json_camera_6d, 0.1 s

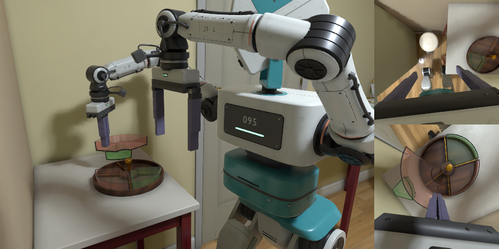R -309 71 1003, 1 95 33, -18 32 -93, 3. L -29 31 648, 0 96 28, -61 -22 76, 128. Base. Camera 471, 0 -96 -28
{"right": {"position": [-0.309, 0.071, 1.003], "rotation": [0.983, 0.048, -0.176, -0.182, 0.323, -0.929], "gripper": 0.003}, "left": {"position": [-0.029, 0.031, 0.648], "rotation": [-0.789, 0.172, -0.589, -0.614, -0.218, 0.758], "gripper": 0.128}, "base": [0.000, 0.000, 0.000]}

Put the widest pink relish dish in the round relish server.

{"right": {"position": [-0.298, 0.070, 1.007], "rotation": [0.943, 0.093, -0.320, -0.333, 0.323, -0.886], "gripper": 0.000}, "left": {"position": [-0.029, 0.031, 0.648], "rotation": [-0.789, 0.171, -0.590, -0.614, -0.219, 0.758], "gripper": 0.128}, "base": [0.000, 0.000, 0.000]}
